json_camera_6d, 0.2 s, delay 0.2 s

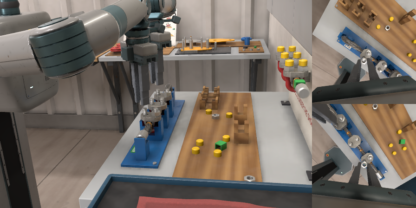R -40 -13 1034, 6 94 32, 55 24 -80, 23. L 3 -80 1210, 6 94 32, 55 24 -80, 23. Camera 447, -6 -94 -33
{"right": {"position": [-0.040, -0.013, 1.034], "rotation": [0.836, -0.224, 0.501, 0.546, 0.242, -0.802], "gripper": 0.023}, "left": {"position": [0.003, -0.080, 1.210], "rotation": [0.834, -0.229, 0.503, 0.548, 0.237, -0.802], "gripper": 0.023}}

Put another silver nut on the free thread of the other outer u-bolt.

{"right": {"position": [-0.040, -0.014, 1.035], "rotation": [0.836, -0.223, 0.501, 0.545, 0.241, -0.803], "gripper": 0.000}, "left": {"position": [0.002, -0.077, 1.210], "rotation": [0.836, -0.228, 0.499, 0.545, 0.241, -0.803], "gripper": 0.000}}
